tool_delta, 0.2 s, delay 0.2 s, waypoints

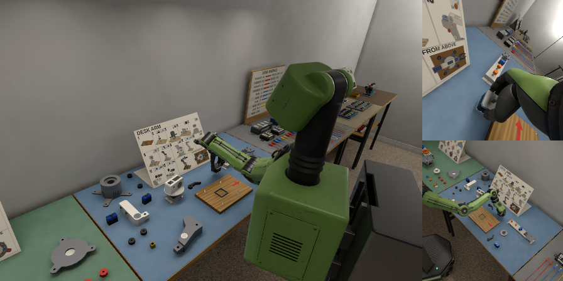R 76 760 1160, -1 100 -3, 61 3 79, 36, tips 15 20 124, 24 71 125, 6 71 125, -10 42 56. Base. Camera 826, 3 46 89, 100 -6 0

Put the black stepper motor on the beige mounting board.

R455485484497500534485t502528492i498486496m500486494r500499500 B499500501
